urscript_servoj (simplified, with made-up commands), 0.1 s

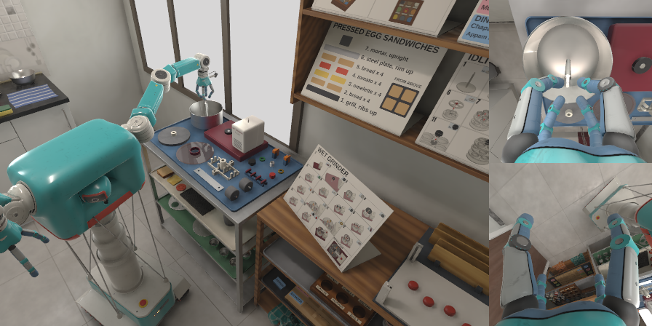R joints 13 146 8 109 -32 87 110, 314 -368 336, 0 0 -100, 0 100 0, 126, tips 0 -73 123, 72 0 123, 0 72 123, -72 0 123. L joints 88 137 -110 44 -65 92 -49, -41 835 188, 2 0 -100, 87 49 1, 31, tips 0 23 123, 22 0 123, 0 -22 123, -22 0 123. Torso joints 360. Base. Camera 1061 -451 1035, -42 66 -63, 84 54 0
right: servoj([0.2182, 2.5422, 0.1384, 1.8952, -0.5583, 1.5232, 1.9251])
right: rq_move(0)
right: set_thumb([0.000, -0.073, 0.123])
right: set_index([0.072, 0.000, 0.123])
right: set_middle([0.000, 0.072, 0.123])
right: set_ring([-0.072, 0.000, 0.123])
left: servoj([1.5288, 2.3974, -1.9223, 0.7701, -1.1369, 1.6039, -0.8551])
left: rq_move(193)
left: set_thumb([0.000, 0.023, 0.123])
left: set_index([0.022, 0.000, 0.123])
left: set_middle([0.000, -0.022, 0.123])
left: set_ring([-0.022, 0.000, 0.123])
set_torso([0.360])
set_base([0.000, 0.000, 0.0000])

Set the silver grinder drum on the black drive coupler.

left: servoj([1.5383, 2.3976, -1.9424, 0.7575, -1.1367, 1.5968, -0.8701])
left: rq_move(188)
left: set_index([0.024, 0.000, 0.123])
left: set_middle([0.000, -0.023, 0.123])
left: set_ring([-0.024, 0.000, 0.123])
